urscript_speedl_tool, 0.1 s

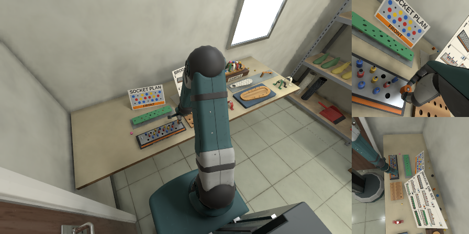R 21 756 561, 2 99 -14, -17 14 98, 7, tips 15 32 124, 15 63 125, 7 45 62. Base. Head -23 52. Camera 1621, 0 79 62, 100 0 0

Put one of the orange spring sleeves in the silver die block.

speedl(in_tool([0.000, 0.002, 0.023, 0.00, 0.00, 0.00]), a=5)
rq_move(255)
set_thumb([0.000, 0.000, 0.000])
set_index([0.000, 0.000, 0.000])
set_middle([0.000, 0.000, 0.000])
set_base([0.000, 0.000, 0.00])
set_head([0.00, 0.00])
